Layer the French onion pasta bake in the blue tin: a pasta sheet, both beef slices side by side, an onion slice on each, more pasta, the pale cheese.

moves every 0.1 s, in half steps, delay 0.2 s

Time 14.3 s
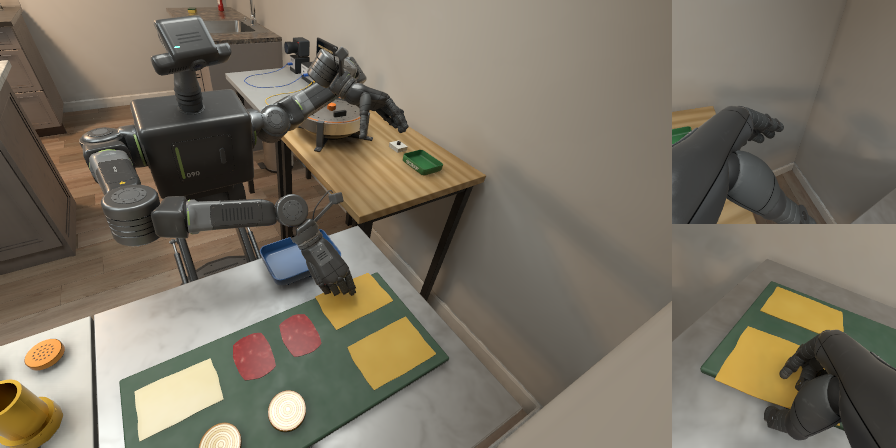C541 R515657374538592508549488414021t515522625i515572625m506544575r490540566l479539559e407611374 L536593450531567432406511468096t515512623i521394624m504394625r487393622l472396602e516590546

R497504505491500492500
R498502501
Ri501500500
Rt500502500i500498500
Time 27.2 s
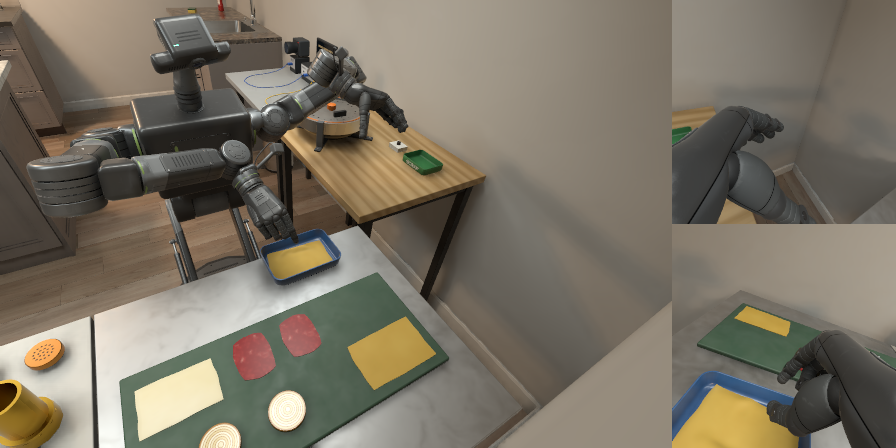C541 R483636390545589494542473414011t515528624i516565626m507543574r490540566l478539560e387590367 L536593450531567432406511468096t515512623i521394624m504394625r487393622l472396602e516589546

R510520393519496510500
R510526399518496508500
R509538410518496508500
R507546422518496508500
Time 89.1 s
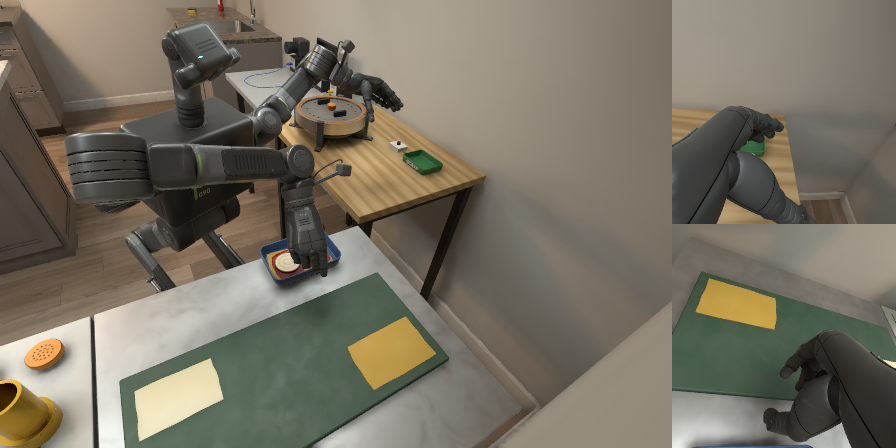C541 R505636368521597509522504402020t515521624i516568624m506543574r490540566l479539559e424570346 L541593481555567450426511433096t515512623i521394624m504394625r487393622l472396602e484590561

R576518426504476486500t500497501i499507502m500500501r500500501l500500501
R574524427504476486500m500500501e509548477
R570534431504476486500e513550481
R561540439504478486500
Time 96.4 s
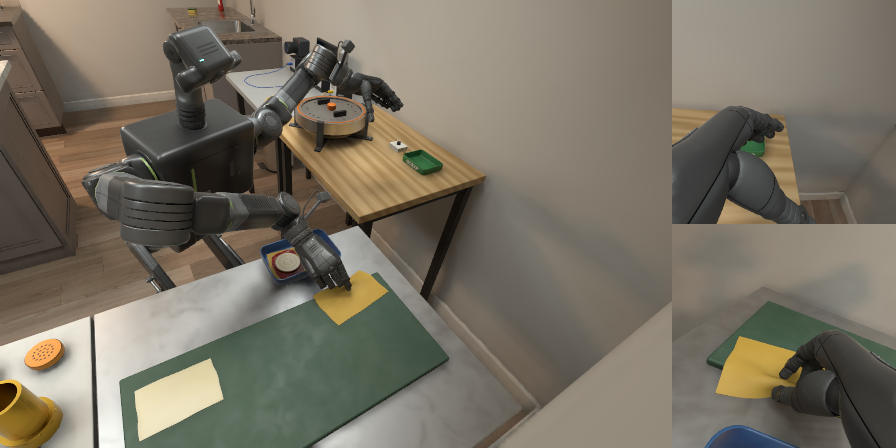C541 R514658378547588494547470417000t515546624i515571626m506544574r490540566l479539560e437585347 L541593481555567450426511433096t515512623i521394624m504394625r487393622l472396602e484590561

R495500504i503481494m500500497r500500497l501501497
R495500504m500500497r500500497l501500497
Rm500500497r500500497l500500498
R498500504m500500497r500500497l500500498
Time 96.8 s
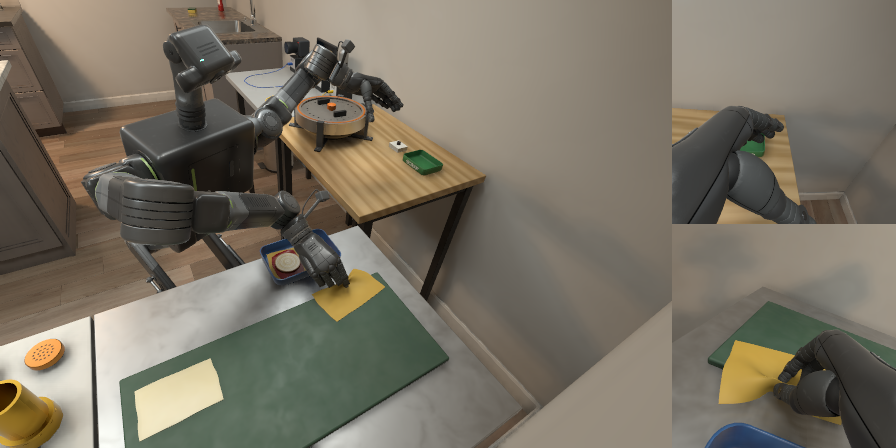C541 R513658378547588494547470417000t515549623i515564625m506544570r490540563l479540556e437585347 L541593481555567450426511433096t515512623i521394624m504394625r487393622l472396602e484590561

R498498501m500500497r500500497l500500498
R500494500m500500497l500501498
R500484497m500500497r500501498l500501498
R502470496500502500500m500500497
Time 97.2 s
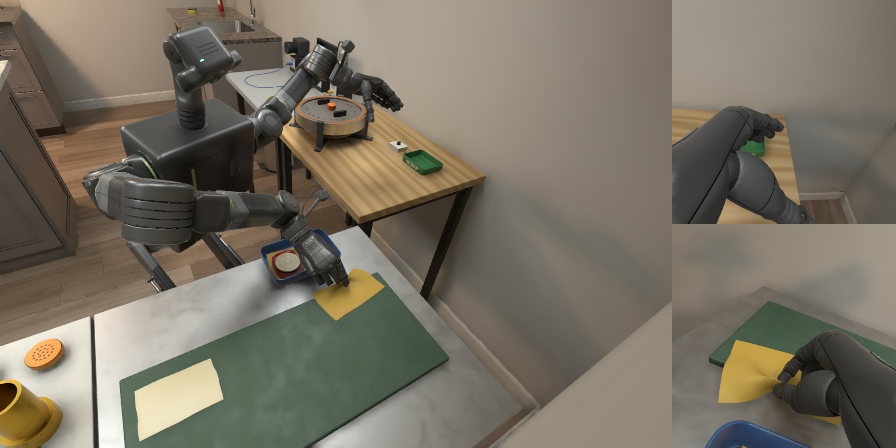C541 R513657379546588495547470417000t516549623i516564625m506544566r491540558l479540553e437585348 L541593481555567450426511433096t515512623i521394624m504394625r487393622l472396602e484590561

R502452493500504500500m500501498r499501499l500501499
R502436493497508500500r499501499
R500416494495510497500m500501499l500501499
R494404500495512497500r500501499e481442524
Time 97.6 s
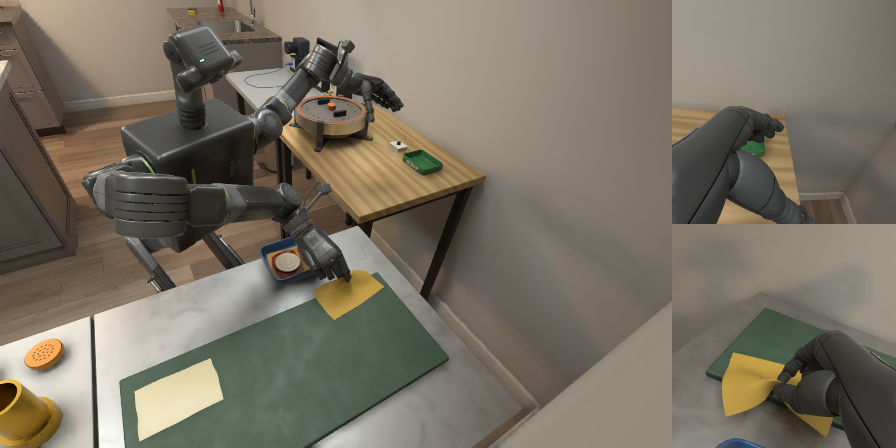C541 R514650378546589494546470416000t516549623i516564625m506545563r490541557l478541551e435582348 L541593481555567450426511433096t515512623i521394624m504394625r487393622l472396602e484590561

R484396506495512497500r500501499e477440525
R466402519493512498500r500502499e478442530
R444422536493514498500
R430448550493514498500
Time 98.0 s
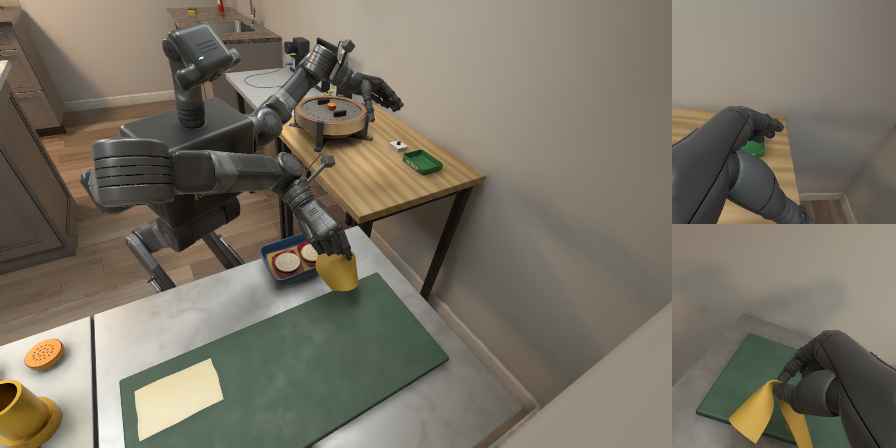C541 R511628379547587485537465414000t515549623i516564625m506545563r490542556l478542551e429568353 L541593481555567450426511433096t515512623i521394624m504394625r487393622l472396602e484590561

R424478556493512498500
R428500552494508500500
R440514541497504500500
R457518530
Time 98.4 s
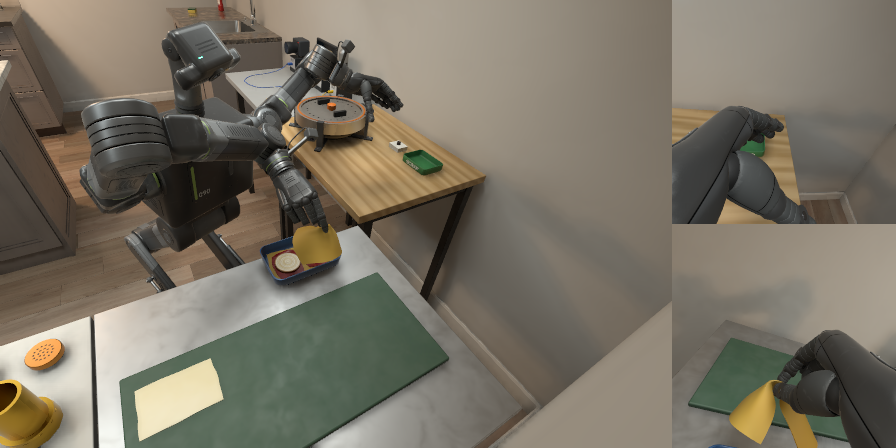C541 R496622389547585477529461413000t515549623i516564625m506545563r490543556l478542551e429561361 L541593481555567450426511433096t515512623i521394624m504394625r487393622l472396602e484590561

R470516521
R481512511
hold
hold
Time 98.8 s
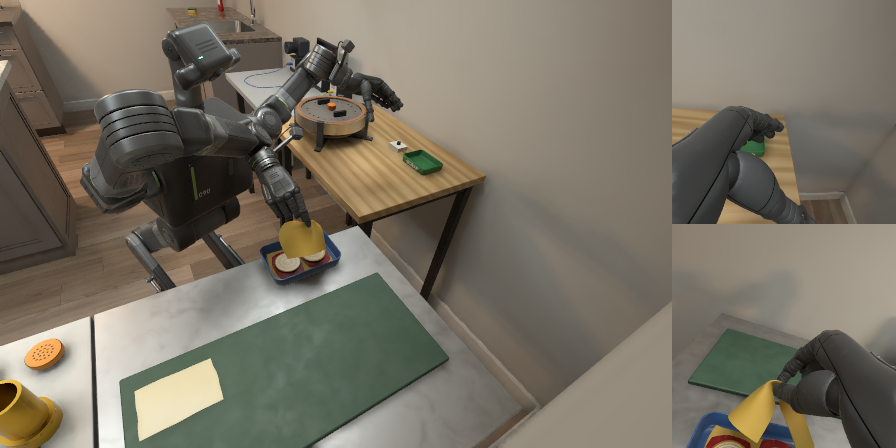C541 R489625394547585476529460413000t515549623i516564625m506545563r490543556l478542551e431560364 L541593481555567450426511433096t515512623i521394624m504394625r487393622l472396602e484590561

hold
hold
hold
hold
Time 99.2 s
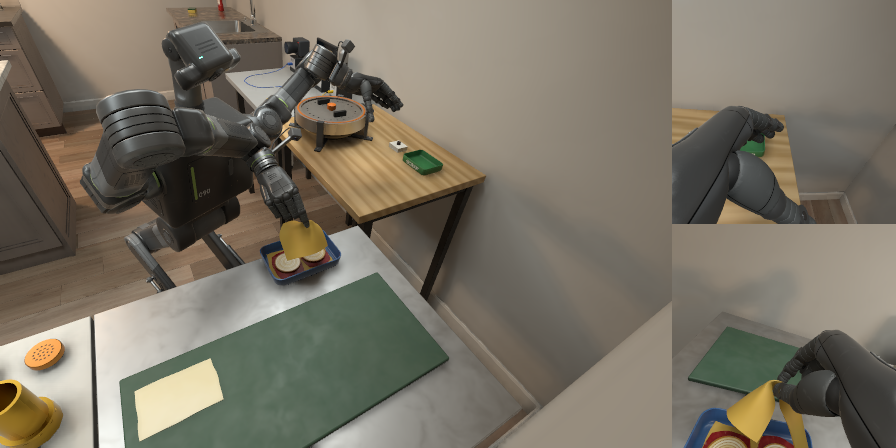C541 R489625394547585476529460413000t515549623i516564625m506545563r490543556l478542551e431560364 L541593481555567450426511433096t515512623i521394624m504394625r487393622l472396602e484590561

R500500497
hold
hold
hold
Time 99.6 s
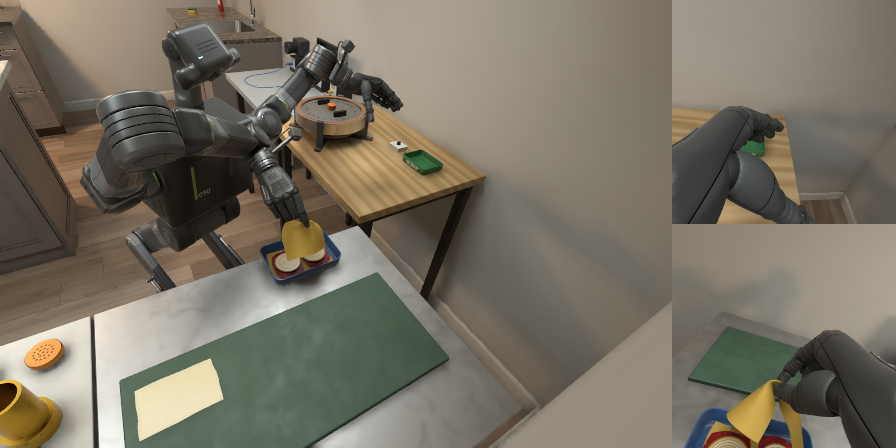C541 R489626394546585477529460413000t515549623i516564625m506545563r490543556l478542551e431560364 L541593481555567450426511433096t515512623i521394624m504394625r487393622l472396602e484590561

hold
hold
hold
hold
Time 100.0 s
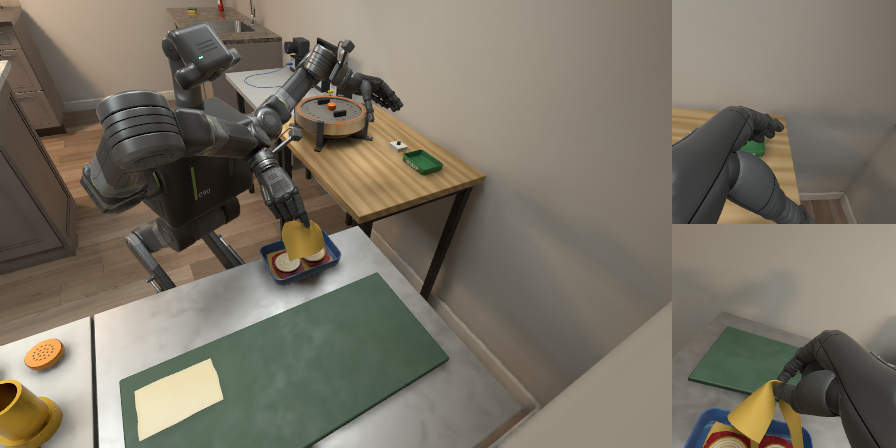C541 R489626394546585477529460413000t515549623i516564625m506545563r490543556l478542551e432561364 L541593481555567450426511433096t515512623i521394624m504394625r487393622l472396602e484590561

hold
R500508500499500498500
R500520500
R500532500500500497500
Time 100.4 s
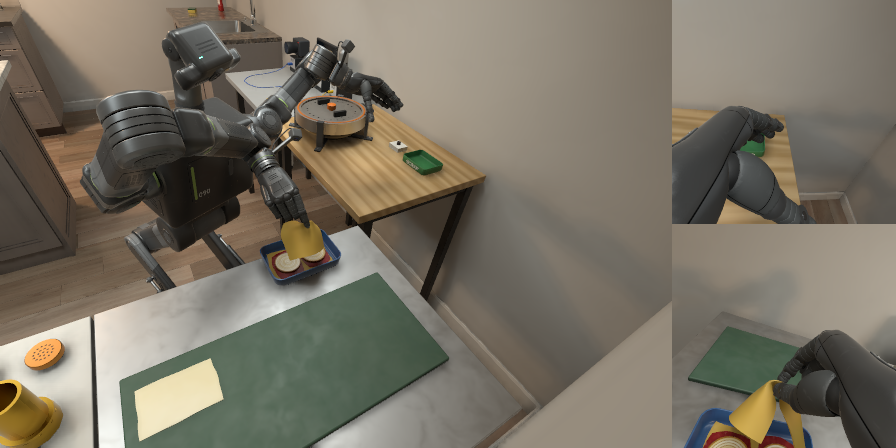C541 R490626394547585476529460413000t515549623i516564625m506545563r490543556l478542551e432561364 L541593481555567450426511433096t515512623i521394624m504394625r487393622l472396602e484590561

R497538500
R495538504
R492538509
R489538515e533528516
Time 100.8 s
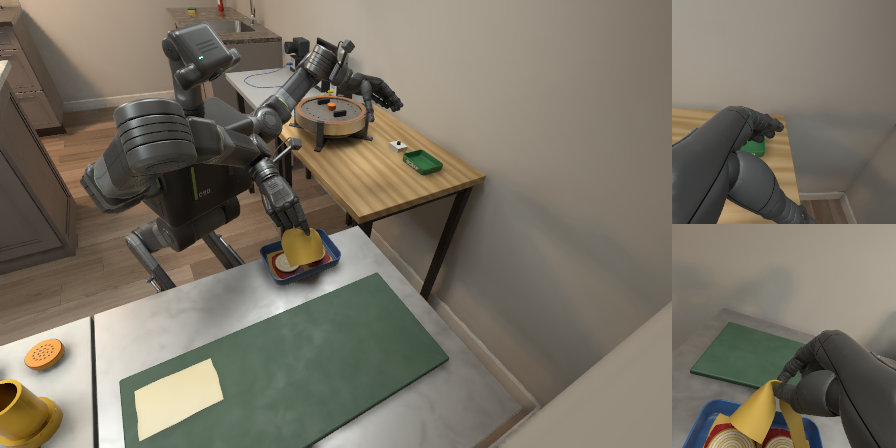C541 R490633394548585476528460413000t515549623i516564625m506545563r490543556l478542551e435563365 L541593481555567450426511433096t515512623i521394624m504394625r487393622l472396602e484590561

R486536517e538542510
R486536520e542556503
R486536520e542562503
R486534520e538556507
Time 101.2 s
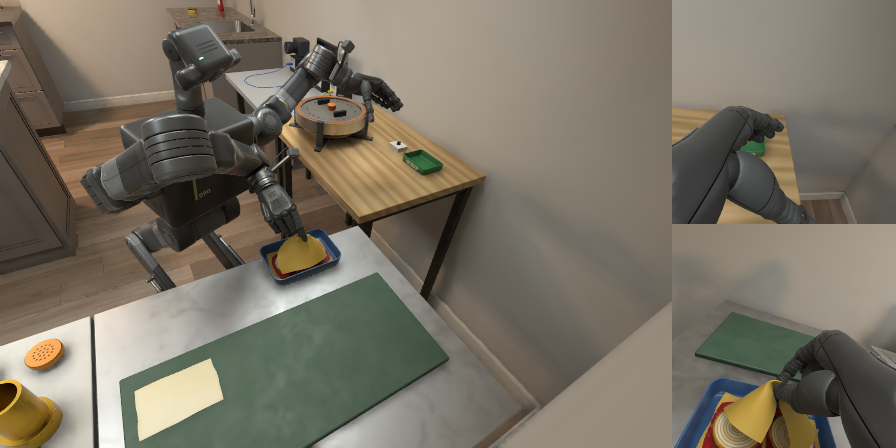C541 R487642399548585476528460413000t515549623i516564625m506545563r490543556l478542551e444572367 L541593481555567450426511433096t515512623i521394624m504394625r487393622l472396602e484590561

R486532520e531540521
R489528518
R491524514
R494512505
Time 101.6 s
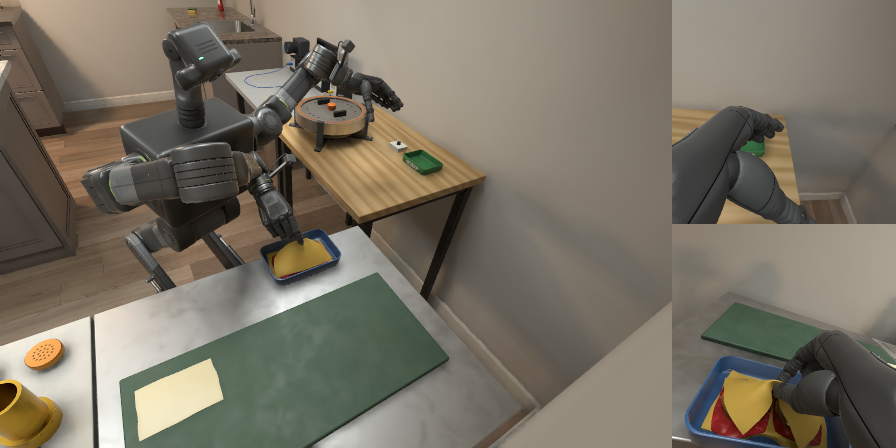C541 R485648403548585476528460413000t515549623i516564625m506545563r490543556l478542551e449580369 L541593481555567450426511433096t515512623i521394624m504394625r487393622l472396602e484590561

R496504501
hold
hold
hold
hold
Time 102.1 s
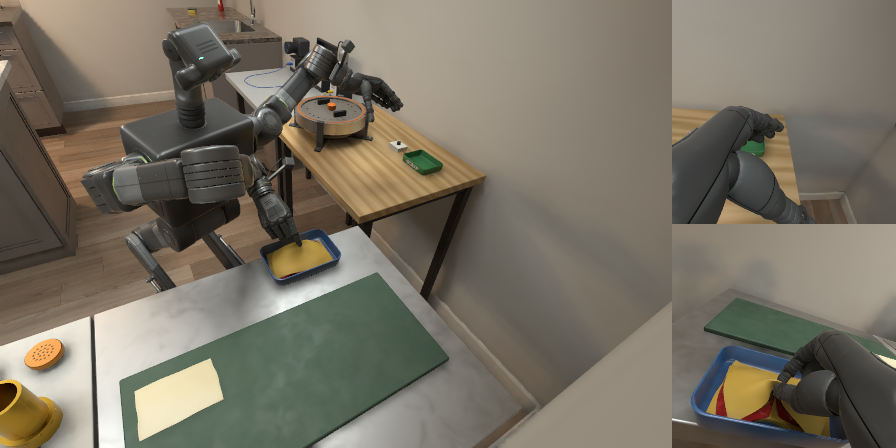C541 R484651404548585476528460413000t515549623i516564625m506545563r490543556l478542551e452582371 L541593481555567450426511433096t515512623i521394624m504394625r487393622l472396602e484590561

R500496494
R502492493t501508496i502486496m500500502r500499502l500499501
R499488496t500492500i500494499m500499507r500499503l501498505
R496486501t500481501i499500500m500499507r500498508l501498508
R492484507t499481501i499502501m500499508r500499505e496482511
R491480511t499485501i499504501e496478520
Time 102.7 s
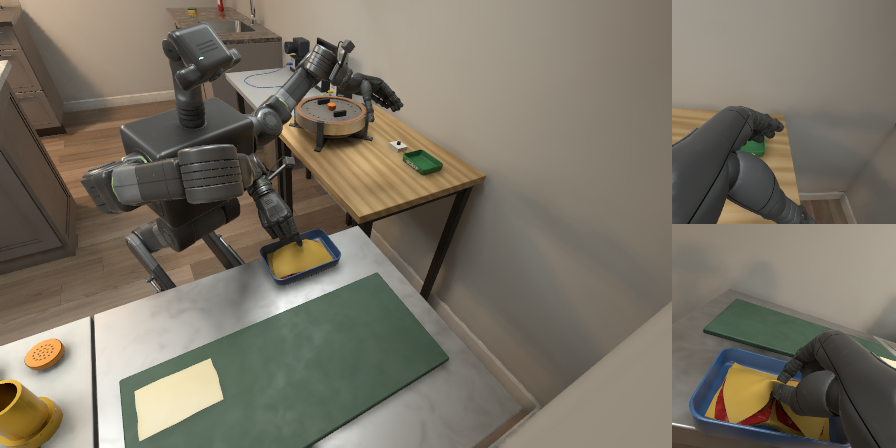C541 R484649403548585476528460413000t515544623i516562625m506544567r490542558l479540554e451581370 L541593481555567450426511433096t515512623i521394624m504394625r487393622l472396602e484590561

R489474515t500494500m500499504r500500502l500500502e495476518
R489468515t500499500m500500502e492474518
R489464515r500500502e489470518
R491458514t500501500e486470515
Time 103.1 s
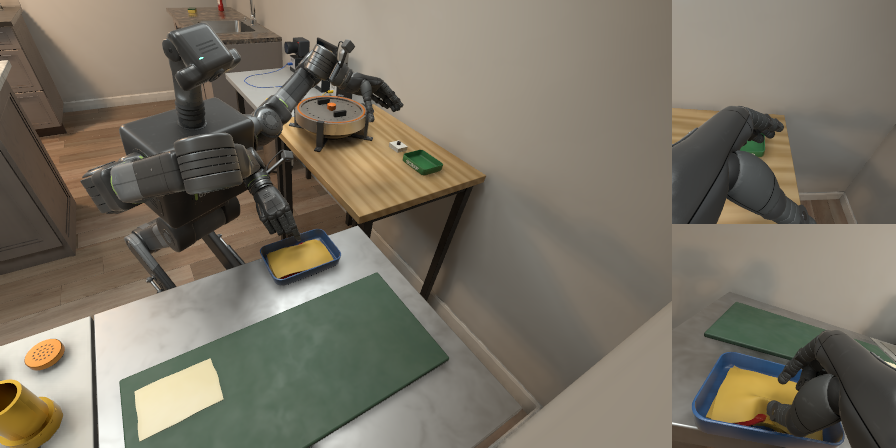C541 R483645406548585476528460413012t515528624i515565626m506543574r490541564l479539559e449576373 L541593481555567450426511433096t515512623i521394624m504394625r487393622l472396602e484590561

R494458511r500499501e485474507
R497462503r500499501e483476499
R499478498
hold
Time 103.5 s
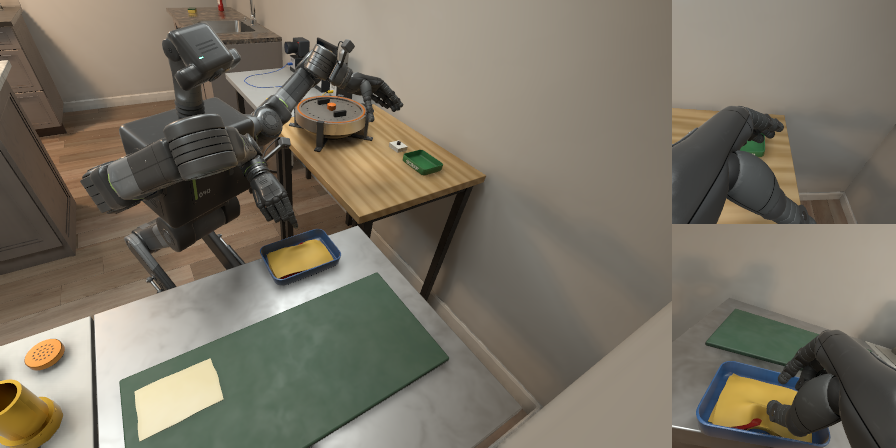C541 R481637409548585476528460413011t515529624i515565626m506543574r490541565l479539560e446570374 L541593481555567450426511433096t515512623i521394624m504394625r487393622l472396602e484590561

hold
B499500500
B493501499
R499498498 B480504498
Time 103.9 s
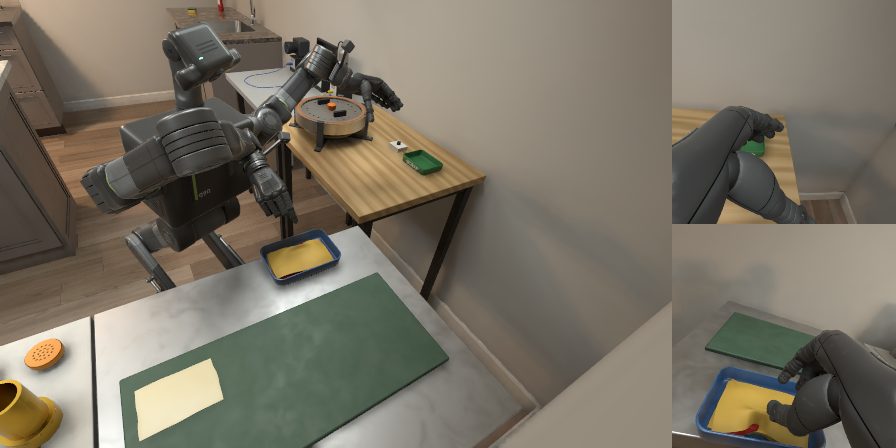C541 R481635409548585476528460413011t515529624i515565626m506543574r490540566l479539560e445569374 L541593481555567450426511433096t515512623i521394624m504394625r487393622l472396602e484590561

B465507497
B454509496
B446511495
B442512494
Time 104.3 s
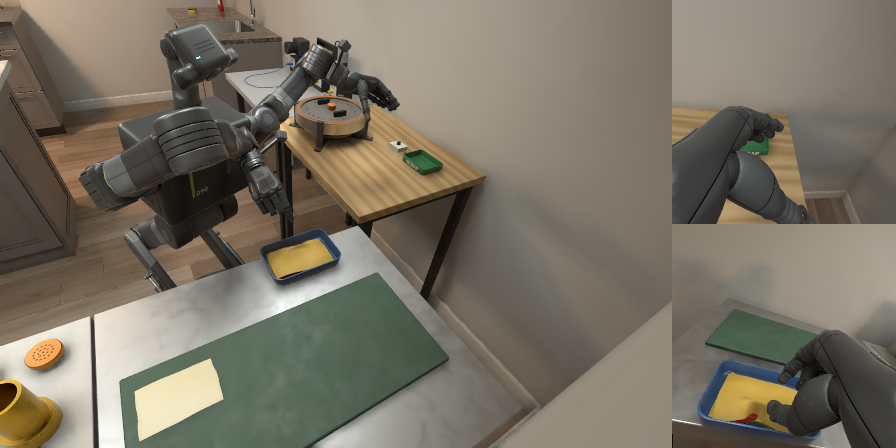C541 R475635415547585476528460413011t515529624i515565626m506543574r490540566l479539560e436569384 L535593487555567450426511434096t515512623i521394624m504394625r487393622l472396602e476591570

B442511494
B447510494
B455509496
B466507497
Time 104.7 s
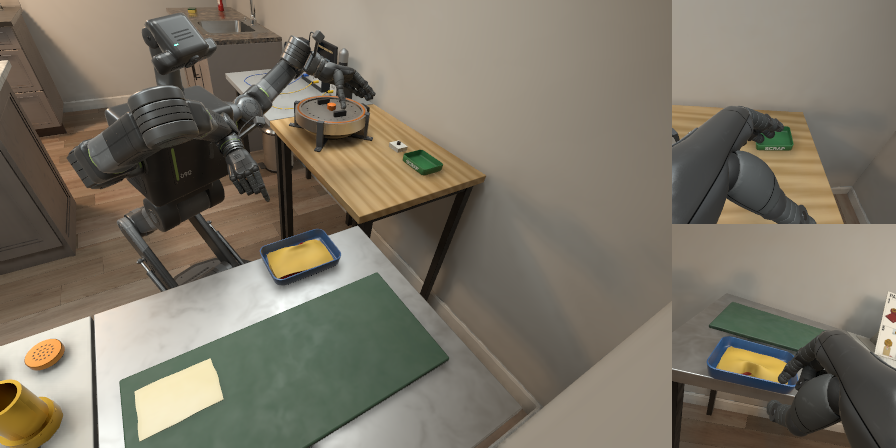C541 R459635431547585475526459412011t515529624i515565626m506543574r490540566l479539560e422569397 L520593503554567449425511435096t515512623i521394624m504394625r487393622l472396602e465590583

B480504498
hold
hold
hold
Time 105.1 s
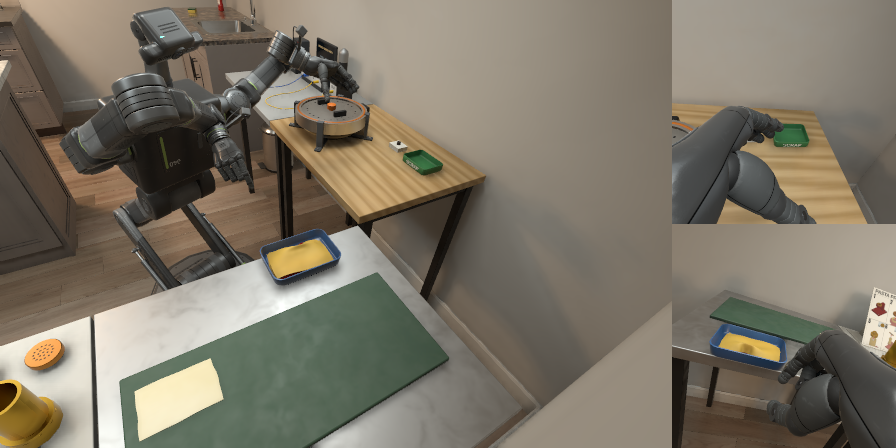C541 R448635443547584474525459412011t515529624i515565626m506543574r490540566l479539560e411570409 L509592514554566448424511436096t515512623i521394624m504394625r487393622l472396602e456590594

hold
hold
hold
hold
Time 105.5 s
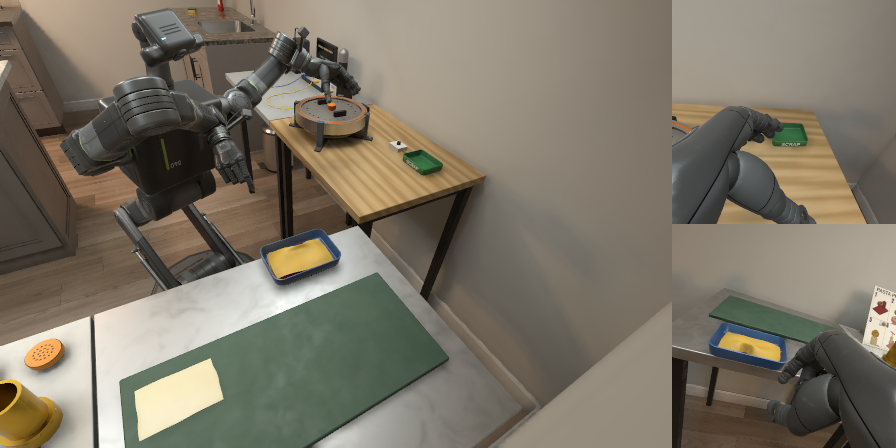C541 R449635441547585475525460412011t515529624i515565626m506543574r490540566l479539560e411570409 L511593512554567449424511436096t515512623i521394624m504394625r487393622l472396602e456590594

hold
R498496489t500498500i500501500
R497490479503498500500t500494500i500506500
R496486461504498502500e466484458
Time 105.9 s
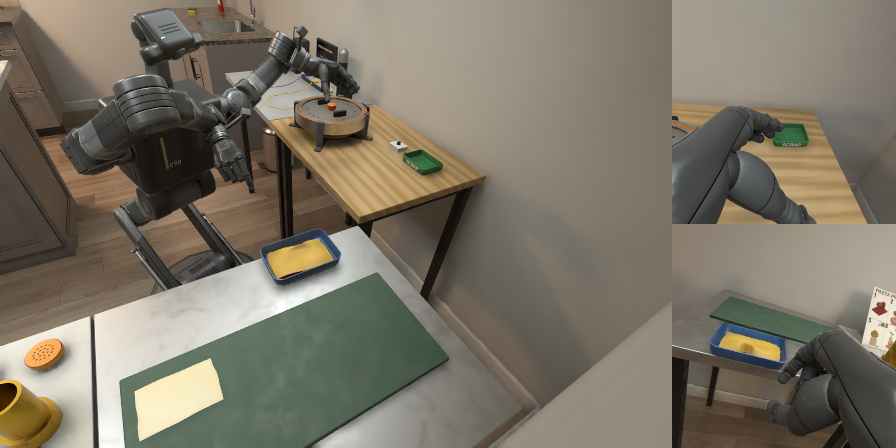C541 R448635442547585475525460412011t515529624i515565626m506543574r490540566l479539560e411569409 L510593513554567449424511436096t515512623i521394624m504394625r487393622l472396602e456590594

R494484444505496503500e444472448
R491484423508496503500e429486421
R489486406511496504500
R489490393511494504500
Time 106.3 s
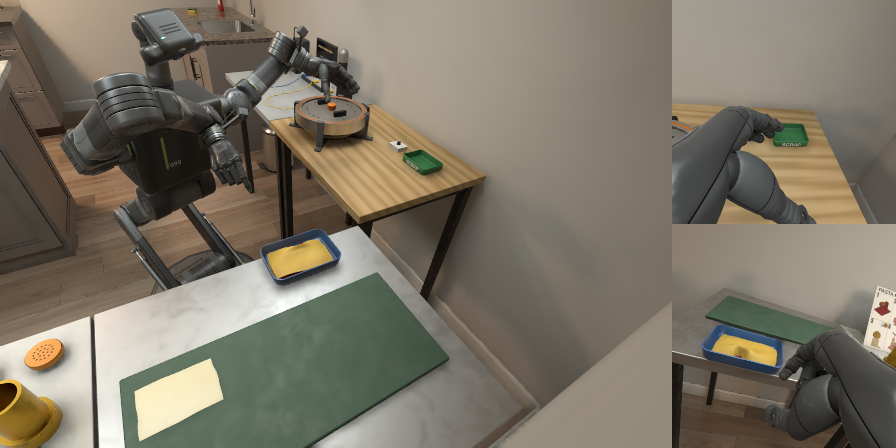C541 R448633435546586478527462412019t515523624i515571626m506544574r490540566l479539560e404566401 L510593513554567448424511436096t515512623i521394624m504394625r487393622l472396602e456590594

R491494389510494505500
R491496386510494505500
R489498387511494504500
R488502386511494504500
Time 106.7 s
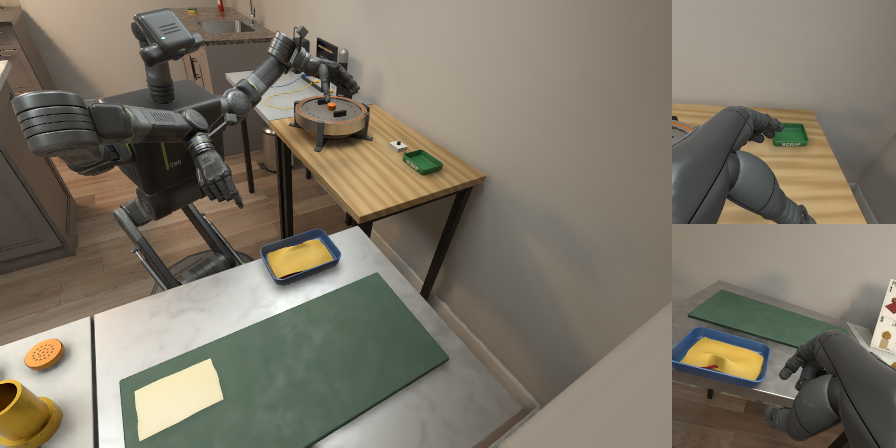C541 R446631411544589487533471410020t515523624i515571626m506544574r490540566l479539560e377572374 L510593512554567448424511436096t515512623i521394624m504394625r487393622l472396602e456590594

R488504389510494505500e383550454
R489506387510494505500e388550465
R489508387511494504500e400554476
R489512387511494504500e412552484
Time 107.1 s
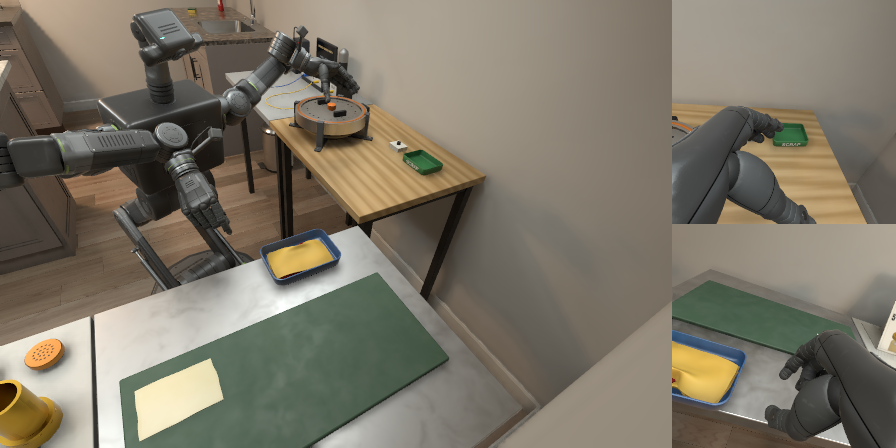C541 R444632391541591495537478410020t515523624i515571626m506544574r490540566l479539560e357580364 L510593512554567448424511436096t515512623i521394624m504394625r487393622l472396602e456591594

R491512389511494504500e428546491
R489514387510494505500e444538496
R491518389510494505500e459528499
R489522390510494505500
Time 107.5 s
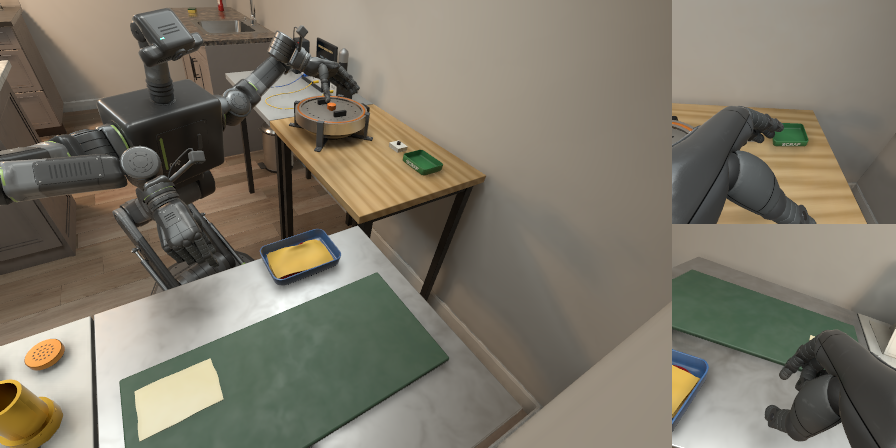C541 R442634368538592505542487410020t515523624i515571626m506544574r490540566l479539560e339591360 L510593512554567448424511436096t515512623i521394624m504394625r487393622l472396602e456591594

R490524392511494504500
R490528394511494504500
R492532393510494505500
R493536400507494505500
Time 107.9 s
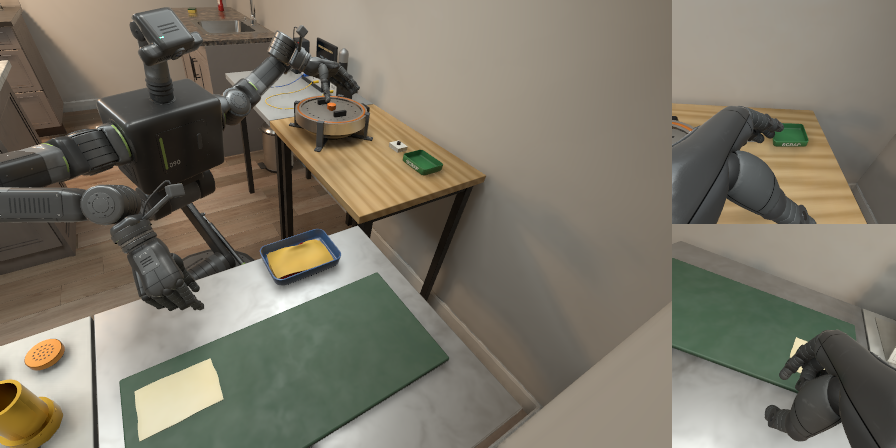C541 R440640343534593515547497412020t515523624i515571626m506544574r490540566l479539560e332597360 L510593512554567449424511436096t515512623i521394624m504394625r487393622l472396602e456590594

R492540409505496503500
R492538427
R494534447
R497526466
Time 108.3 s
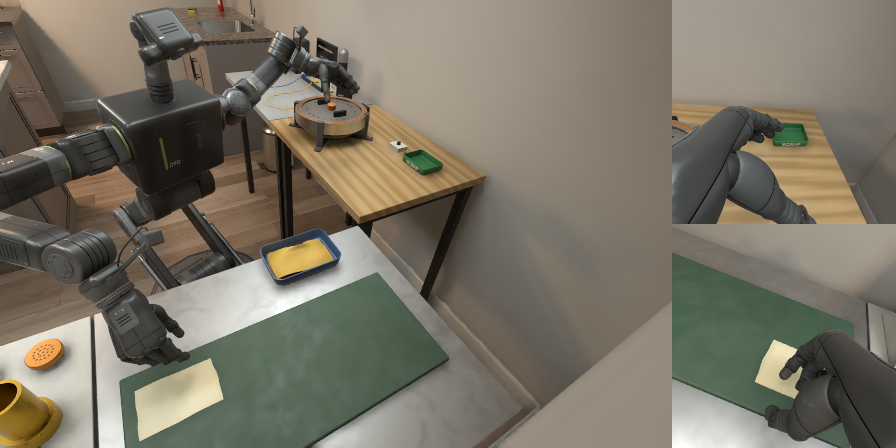C541 R438648323531593522550504413020t515523624i515571626m506544574r490540566l479539560e336601358 L510593512554567449424511436096t515512623i521394624m504394625r487393622l472396602e456590594

R497520481
R499510493
R499502498
hold
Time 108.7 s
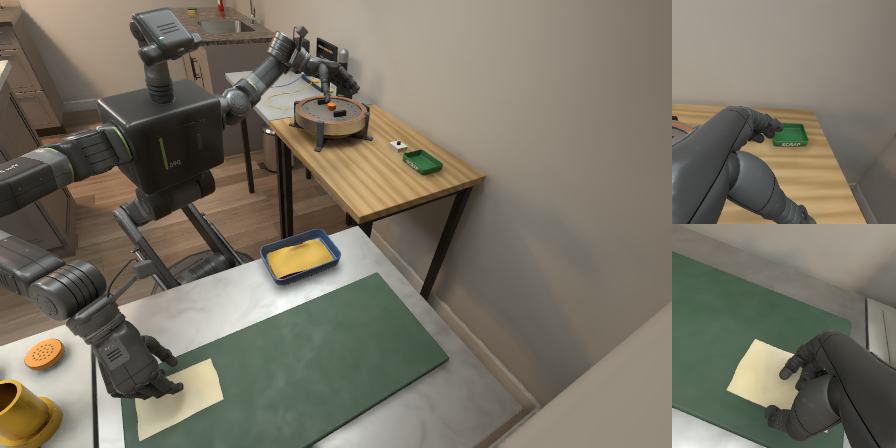C541 R437653316531593522550504414020t515523624i515571626m506544574r490540566l479539560e337603358 L510593512554567449424511436096t515512623i521394624m504394625r487393622l472396602e456590594

hold
hold
hold
R500496503
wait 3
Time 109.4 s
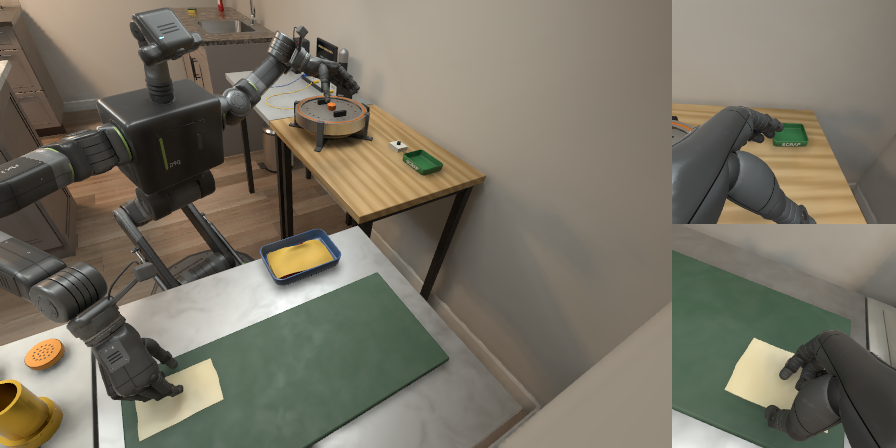C541 R438653316531593521550503413020t515523624i515571626m506544574r490540566l479539560e337603358 L510593512554567449424511436096t515512623i521394624m504394625r487393622l472396602e456590594

R497498500
R495500497
R492502497
R492502497
R492502497
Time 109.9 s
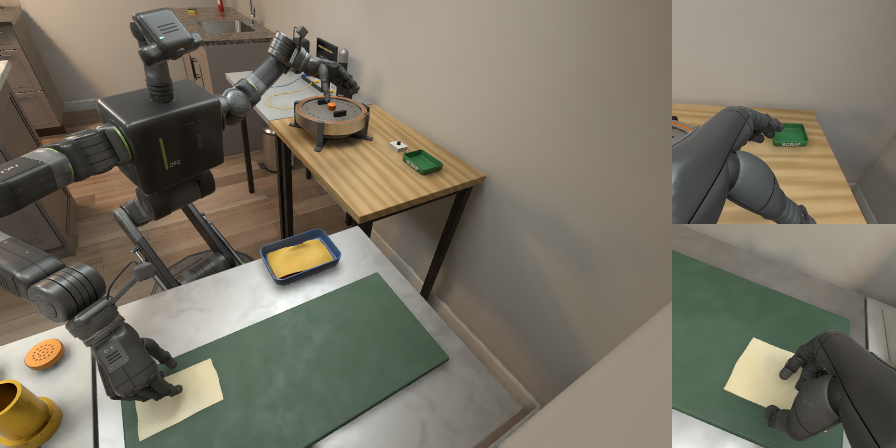C541 R437653316531593521550503413020t515523624i515571626m506544574r490540566l479539560e337603358 L510593512554567449424511436096t515512623i521394624m504394625r487393622l472396602e456590594

R493502495
R493504495
R496506498e500496500
R497506500
